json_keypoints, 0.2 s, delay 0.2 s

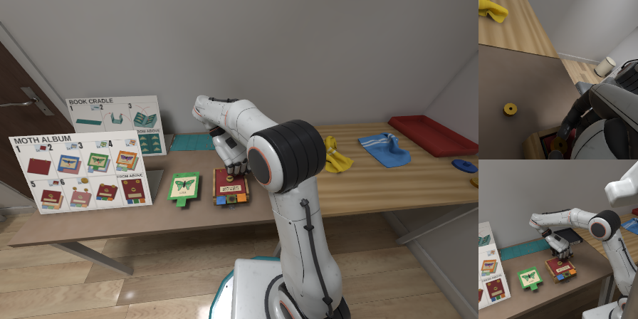R 494 197 55, 1 1 -100, -62 -79 -1, 7, tips 25 46 154, 25 87 155, 9 61 96, -14 57 86, -30 57 78. Base. Camera 23 163 594, 71 4 -70, 6 -100 0
{"arm": {"points": [493.0, 196.6, 175.3, 502.2, 207.9, 55.5, 485.9, 187.0, 55.2], "thumb": [25.2, 46.3, 153.8], "index": [25.1, 87.2, 155.3], "middle": [9.4, 61.1, 96.3], "ring": [-13.8, 57.4, 85.9], "little": [-29.7, 57.1, 77.7]}, "base": [0.0, 0.0, 0.000]}

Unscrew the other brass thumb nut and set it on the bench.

{"arm": {"points": [492.0, 193.3, 176.8, 491.3, 203.0, 56.8, 495.9, 183.6, 56.9], "thumb": [25.0, 54.8, 150.7], "index": [26.1, 79.1, 152.2], "middle": [9.4, 61.7, 90.9], "ring": [-14.2, 58.9, 80.6], "little": [-30.1, 58.7, 73.2]}, "base": [0.2, 0.1, 0.000]}
